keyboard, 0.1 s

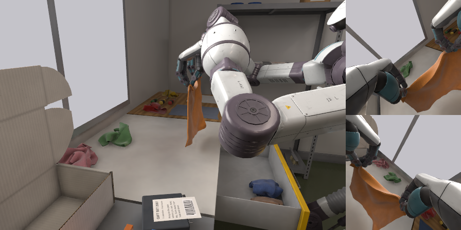R 130 147 1108, -1 100 0, -100 -1 2, 0, tips 22 55 150, 30 66 153, 6 68 153. L 74 151 897, -1 100 0, 92 1 -39, 0, tips 21 -52 151, 30 -70 153, 6 -68 153. Base. Camera 1273, 0 31 95, 100 -1 0

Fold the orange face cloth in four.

-
